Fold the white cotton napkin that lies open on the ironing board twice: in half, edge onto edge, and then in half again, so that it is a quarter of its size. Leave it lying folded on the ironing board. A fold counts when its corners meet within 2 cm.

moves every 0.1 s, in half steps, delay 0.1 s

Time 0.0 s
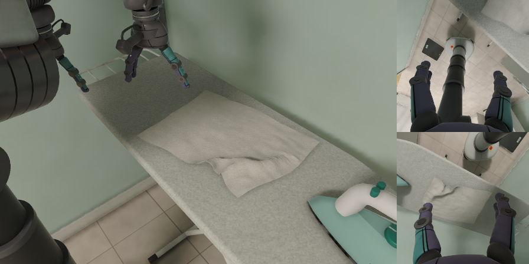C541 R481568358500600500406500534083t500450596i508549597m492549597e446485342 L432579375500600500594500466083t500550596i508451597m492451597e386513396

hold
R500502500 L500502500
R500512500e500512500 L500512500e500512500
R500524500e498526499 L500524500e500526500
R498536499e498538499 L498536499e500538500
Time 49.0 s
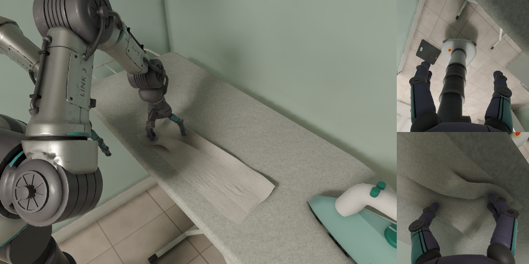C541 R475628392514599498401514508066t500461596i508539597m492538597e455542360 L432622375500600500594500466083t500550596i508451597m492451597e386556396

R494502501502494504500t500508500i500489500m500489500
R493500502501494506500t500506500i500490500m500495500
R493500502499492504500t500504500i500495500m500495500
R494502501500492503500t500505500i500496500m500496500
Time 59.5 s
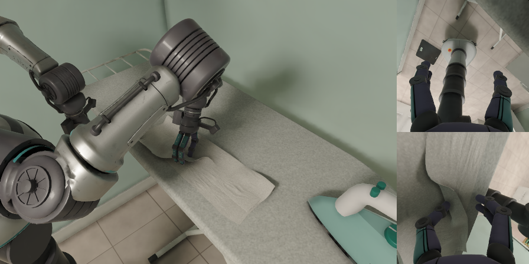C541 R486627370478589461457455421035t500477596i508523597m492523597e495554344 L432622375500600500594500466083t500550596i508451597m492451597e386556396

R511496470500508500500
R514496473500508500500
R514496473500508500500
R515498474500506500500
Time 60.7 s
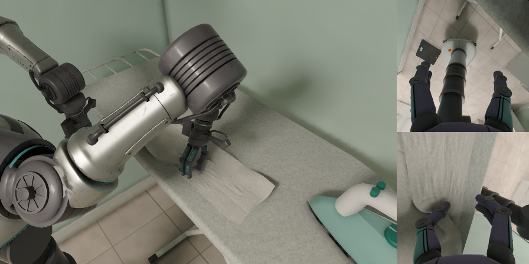C541 R491625360475590463450455425035t500477596i508523597m492523597e499551333 L432622375500600500594500466083t500550596i508451597m492451597e386556396

R514468524500498500500
R520474539501494498500
R523486549500490500500
R523498551500490500500
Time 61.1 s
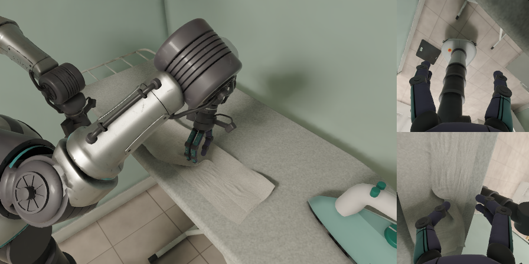C541 R495620366477590463452456424035t500477596i508523597m492523597e498550335 L432622375500600500594500466083t500550596i508451597m492451597e386556396

R518510542500490500500
R511516529500490500500
R504512514
hold
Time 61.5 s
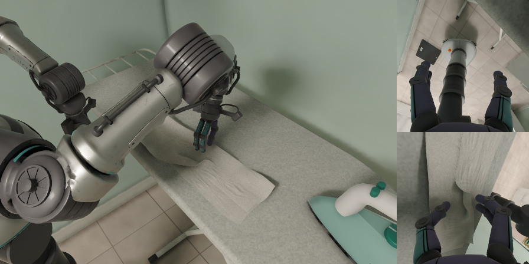C541 R498622374479589461458455421035t500477596i508523597m492523597e496555344 L432622375500600500594500466083t500550596i508451597m492451597e386556396

hold
hold
R491508493500498500500
R482518484497496500500
R480520477496494502500
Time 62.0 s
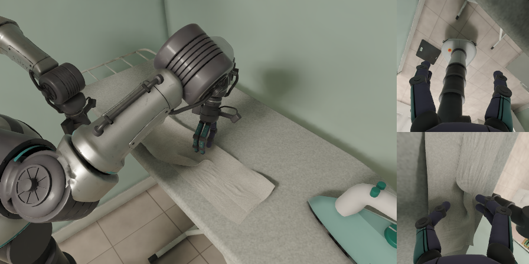C541 R497623373480589460459455420035t500477596i508523597m492523597e496555344 L432622375500600500594500466083t500550596i508451597m492451597e386556396

R483520476
R494514475500496500500
R505508474
R511504473500502500500
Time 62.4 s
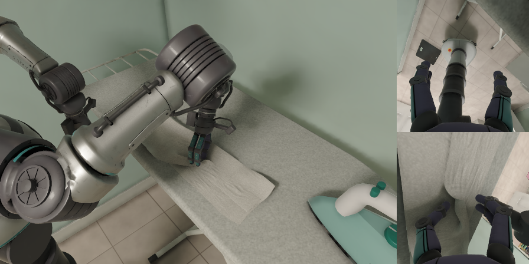C541 R495627368480589458462454420035t500477596i508523597m492523597e497555343 L432622375500600500594500466083t500550596i508451597m492451597e386556396

R517500472500504500500
R520500475500504500500
R520500475500506500500
R520498475500506500500
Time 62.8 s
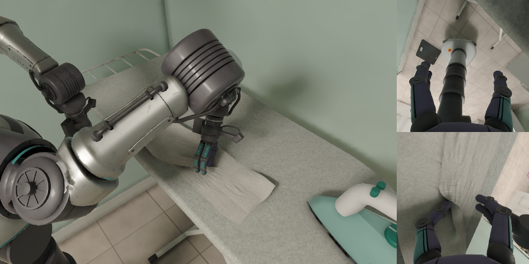C541 R498627363479589459460454421035t500477596i508523597m492523597e500554338 L432622375500600500594500466083t500550596i508451597m492451597e386556396

R521498473501504498500
R521500476501504498500
R518500481500504500500
R510500487
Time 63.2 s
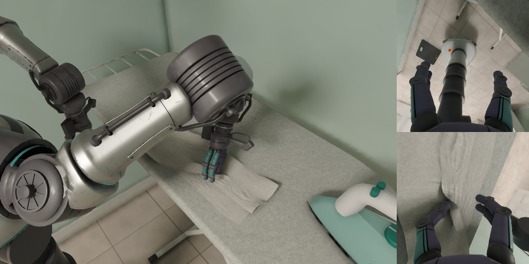C541 R503627357478589460456455422035t500477596i508523597m492523597e502554332 L432622375500600500594500466083t500550596i508451597m492451597e386556396

hold
hold
hold
hold
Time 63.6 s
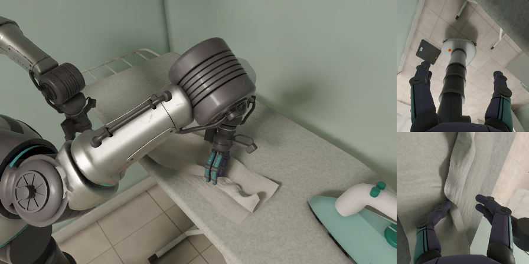C541 R503627357478589460456454422035t500477596i508523597m492523597e502554331 L432622375500600500594500466083t500550596i508451597m492451597e386556396

hold
hold
R495498493500506500500
R489498489500510500500
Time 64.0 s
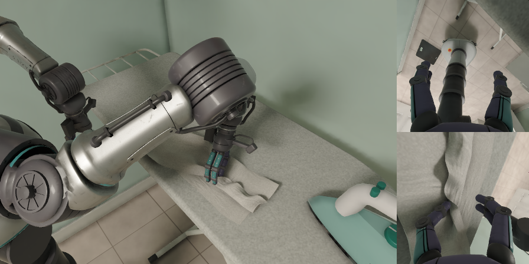C541 R503627356478589460456454423035t500477596i508523597m492523597e502554331 L432622375500600500594500466083t500550596i508451597m492451597e386556396

R487498484500512500500
R488496486500514500500
R490494484500514500500
R488492483501514498500
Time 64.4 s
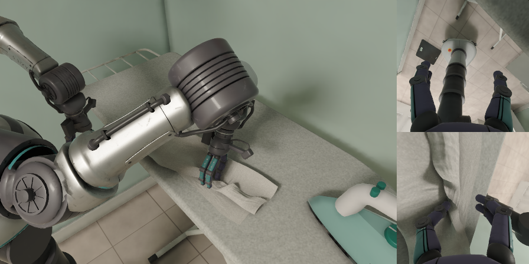C541 R501626353474589463448454428035t500477596i508523597m492523597e503553327 L432622375500600500594500466083t500550596i508451597m492451597e386556396

R485490483501516498500
R485492483501516498500
R485494483501514498500
R486496486500512500500
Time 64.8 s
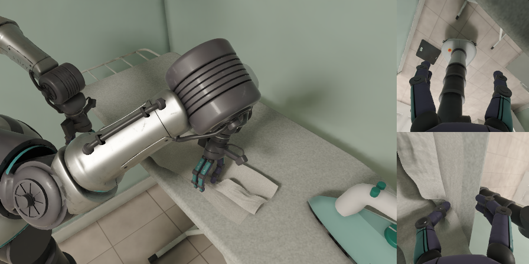C541 R498625350471590467440456433035t500477596i508523597m492523597e503551323 L432622375500600500594500466083t500550596i508451597m492451597e386556396

R491498493
R497500498
hold
hold
R506484502
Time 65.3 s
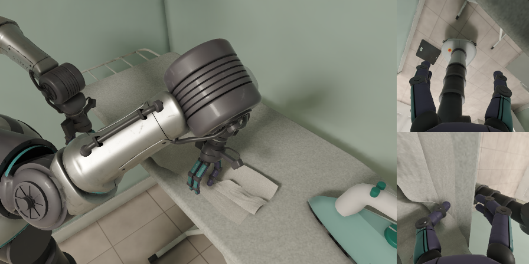C541 R496625349469590468438456435035t500477596i508523597m492523597e502550321 L432622375500600500594500466083t500550596i508451597m492451597e386556396

R513470506502502501500
R530472514503502500500
R548482523
R557494527502498497500
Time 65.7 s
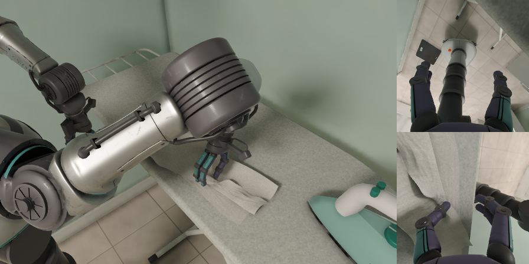C541 R501620351469590469437456435035t500477596i508523597m492523597e502549320 L432621375500600500594500466083t500550596i508451597m492451597e386556396

R556502526
R542510518502498497500
R527516511504498495500
R513512506
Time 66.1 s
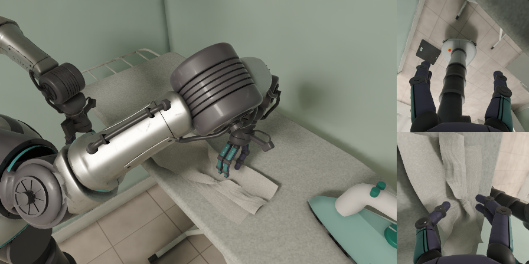C541 R511621356472591470437459434035t500477596i508523597m492523597e503553325 L432622375500600500594500466083t500550596i508451597m492451597e386556396

hold
hold
hold
R495510496498502503500
R488520493495502506500
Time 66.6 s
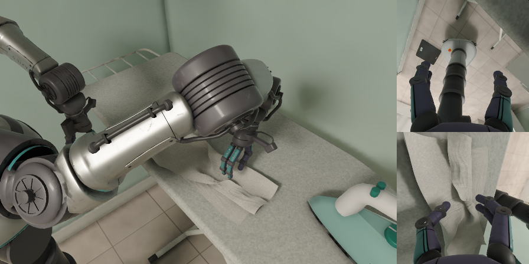C541 R513622356473592471437460433035t500477596i508523597m492523597e504554326 L432622375500600500594500466083t500550596i508451597m492451597e386556396

R485522490494500508500
R485520490493500505500
R483514489
R483508486499500502500
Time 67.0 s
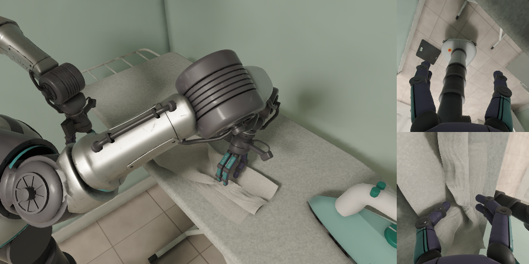C541 R509627354468589467438454436035t500477596i508523597m492523597e504556327 L432622375500600500594500466083t500550596i508451597m492451597e386556396

R486500486
R487496484
R488492486
R491488485
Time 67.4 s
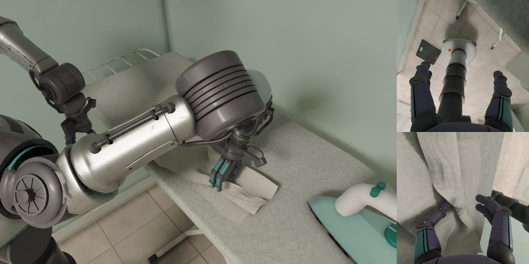C541 R507627351468589467439454436035t500477596i508523597m492523597e504555325 L432622375500600500594500466083t500550596i508451597m492451597e386556396

R493486487
R493486487
R491488485
R491490485
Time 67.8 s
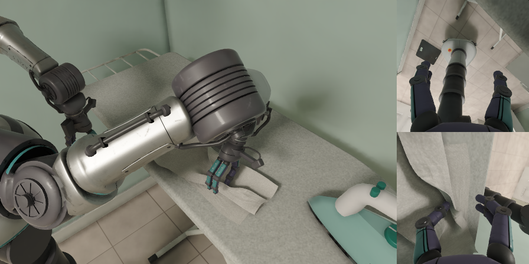C541 R505625348468589467439454436035t500477596i508523597m492523597e504553321 L432622375500600500594500466083t500550596i508451597m492451597e386556396

R490492484
R488494486
hold
R498500496
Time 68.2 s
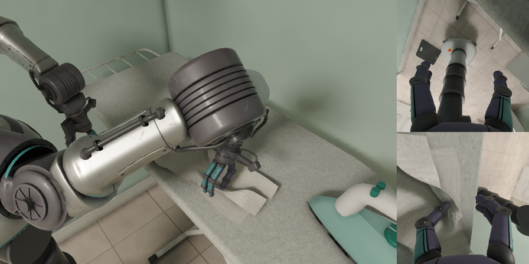C541 R503623345468589467439454436035t500477596i508523597m492523597e503551318 L432622375500600500594500466083t500550596i508451597m492451597e386556396

hold
R500500500
hold
hold
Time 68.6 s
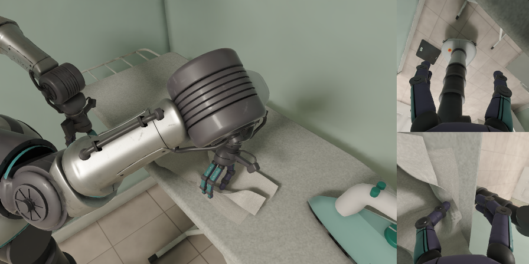C541 R503623345468589467439454436035t500477596i508523597m492523597e503551317 L432622375500600500594500466083t500550596i508451597m492451597e386556396

R513500506
R527500511499502502500
R537500514499504502500
R546500513498506499500
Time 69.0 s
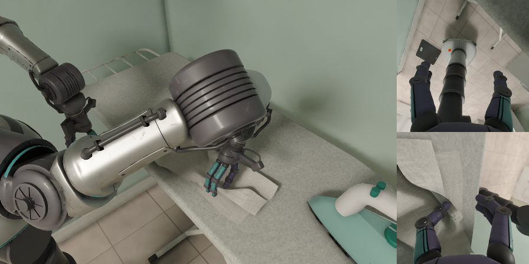C541 R505623346467588467439453436035t500477596i508523597m492523597e504552319 L432622375500600500594500466083t500550596i508451597m492451597e386556396

R549500508500506500500
R550500501500508500500
R546502493500508500500
R541504487500508500500
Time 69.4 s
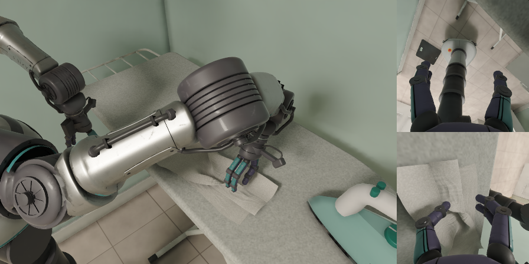C541 R516623348465588468436453440035t500477596i508523597m492523597e505556322 L432622375500600500594500466083t500550596i508451597m492451597e386556396

R532504482501508498500
R522504482500508500500
R511502489
R505500497
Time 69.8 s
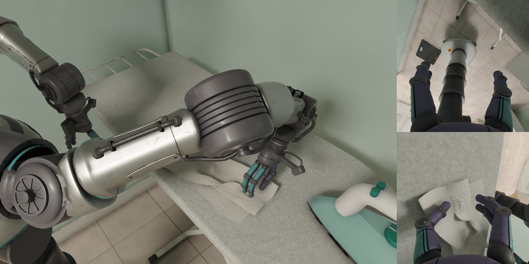C541 R523624344463588470432453444035t500477596i508523597m492523597e507559321 L432622375500600500594500466083t500550596i508451597m492451597e386556396

hold
hold
R490500510501496498500
R480498520500494497500
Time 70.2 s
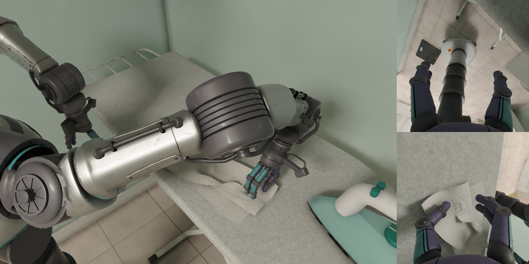C541 R523624344463588470432453444035t500477596i508523597m492523597e507559321 L432622375500600500594500466083t500550596i508451597m492451597e386556396

R472498529498490499500
R468500534500488500500
R467502532501488498500
R469504526501488498500
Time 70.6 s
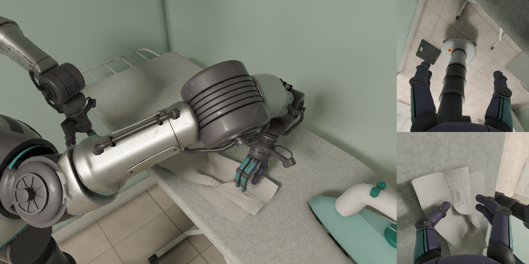C541 R517625351467589468436453439035t500477596i508523597m492523597e505557326 L432622375500600500594500466083t500550596i508451597m492451597e386556396

R472508519500488500500
R476510511500490500500
R486506504
hold
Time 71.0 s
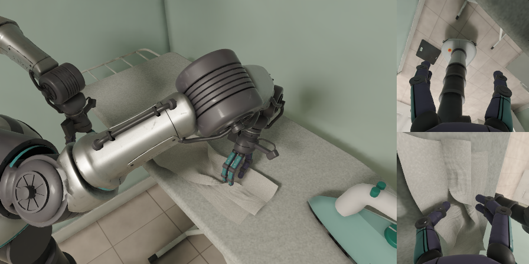C541 R512626354470589465441454434035t500477596i508523597m492523597e504556328 L432622375500600500594500466083t500550596i508451597m492451597e386556396

hold
R494502495499498502500
R489506491
R487506487502498501500
